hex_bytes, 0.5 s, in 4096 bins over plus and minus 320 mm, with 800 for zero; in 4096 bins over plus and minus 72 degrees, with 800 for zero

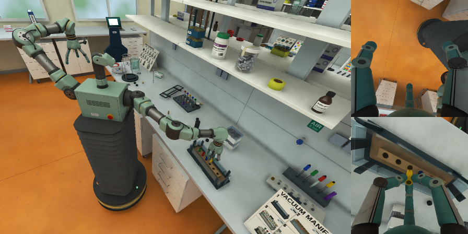R 350 886 651, 4 100 -1, -47 3 88, 10, tips 0 -14 146, 11 6 145, -12 6 145. L -704 537 1226, 0 100 0, 100 0 -8, 142, tips 0 82 147, 71 -41 147, -71 -41 147. Base. Camera 1903, 7 64 76, 99 -11 0

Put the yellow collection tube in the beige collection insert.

8078068498067DF886FF78008008008077FB803800800800800800800800800800000800800800800800800800800800800800800
